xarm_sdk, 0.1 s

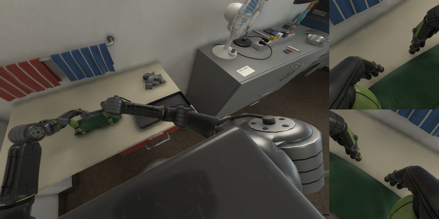R 495 125 810, 2 29 -96, 99 12 5, 96, tips 15 -12 123, 21 106 124, 4 107 125, -13 107 122, -28 105 102. L 503 240 812, 0 -28 -96, -98 20 -6, 96, tips 15 12 123, 21 -106 124, 4 -106 125, -13 -107 122, -28 -104 102. Base. Head -26 57. Camera 85 -28 1348, 48 -24 -84, -44 -90 0
right.set_servo_cartesian([494.8, 125.3, 809.8, 176.8, -16.5, 97.9])
right.set_gripper_position(850)
right.move_thumb(14.7, -12.1, 122.9)
right.move_index(20.7, 105.6, 124.2)
right.move_middle(4.0, 106.7, 125.5)
right.move_ring(-12.8, 106.9, 121.6)
right.move_little(-28.1, 104.5, 102.1)
left.set_servo_cartesian([502.9, 239.7, 811.6, -176.6, -15.6, -102.5])
left.set_gripper_position(850)
left.move_thumb(15.1, 12.5, 122.9)
left.move_index(21.2, -105.7, 124.2)
left.move_middle(4.1, -105.9, 125.2)
left.move_ring(-12.7, -107.1, 121.7)
left.move_little(-28.3, -104.3, 102.3)
base.move(0.0, 0.0, 0.0)
head.move(-25.8, 57.3)

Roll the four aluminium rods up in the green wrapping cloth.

right.set_servo_cartesian([495.2, 125.3, 799.6, 176.8, -16.5, 97.9])
right.set_gripper_position(848)
right.move_thumb(14.8, -11.6, 122.8)
right.move_index(20.7, 105.6, 124.6)
right.move_middle(4.0, 106.7, 124.9)
right.move_ring(-12.7, 107.1, 121.8)
right.move_little(-27.8, 104.1, 102.2)
left.set_servo_cartesian([502.4, 240.1, 802.3, -176.6, -15.6, -102.5])
left.move_thumb(15.1, 12.1, 122.9)
left.move_index(21.2, -105.5, 124.3)
left.move_middle(4.2, -106.1, 125.1)
left.move_ring(-12.6, -107.1, 121.8)
left.move_little(-28.4, -104.1, 102.2)
base.move(0.0, -0.1, 0.0)
